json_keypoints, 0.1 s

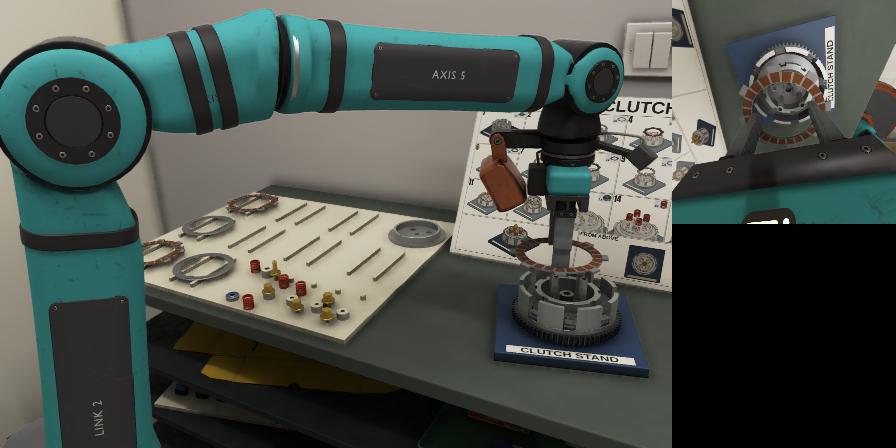R 468 -457 978, 0 1 -100, -100 -9 -1, 65. Camera -292 -443 1312, 86 35 -37, 35 -94 -6
{"arm": {"points": [467.8, -457.5, 1098.2, 510.5, -453.3, 978.4, 426.3, -460.5, 978.0]}}

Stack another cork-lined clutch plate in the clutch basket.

{"arm": {"points": [459.6, -472.7, 1086.4, 503.0, -469.0, 966.4, 415.9, -476.6, 966.4]}}
